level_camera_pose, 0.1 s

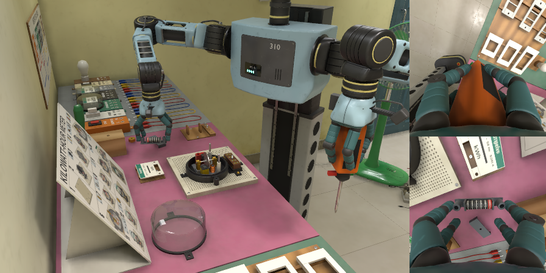R -179 528 1067, -1 100 0, -100 -1 -2, 83, tips 18 -47 131, 19 52 131, -19 40 131, -19 -42 132. L 279 353 605, 0 100 0, -72 0 -69, 19, tips 19 17 130, 19 -18 130, -19 -17 130, -19 17 130. Base. Camera 612, -1 45 89, 100 1 0
R455632517499600500400499498083t500500500i500500500m500500500r500500500 L570588401500600500428500431019t500500500i500500500m500500500r500500500 B500500500

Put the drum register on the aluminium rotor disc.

R471626509500600500406500533068t500503500i500494500m500503500r500497499 L570588401500600500428500431005t499473486i502543468m502543469r502457469
